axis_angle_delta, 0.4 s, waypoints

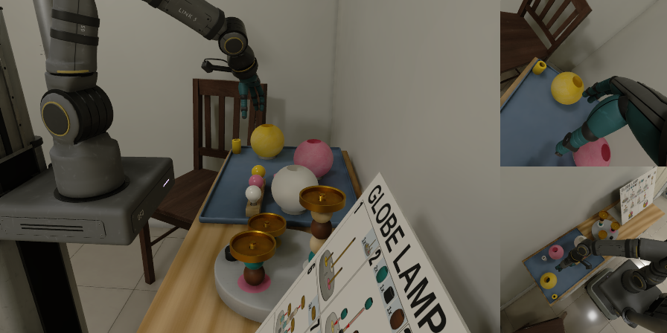R 367 282 184, 4 -2 -100, 30 95 -1, 79, tips 13 -6 105, 18 85 105, 3 85 105. Base. Camera 479 -659 410, -12 92 -38, 99 12 -3

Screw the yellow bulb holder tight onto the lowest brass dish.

position: -5.9 13.7 -7.0; rotation: 0.01 0.07 1.00 29.5; gripper: 7.8; thumb: 0.0 0.0 0.0; index: 0.0 -0.1 0.0; middle: 0.0 0.0 0.0
base: 0.0 0.0 0.0
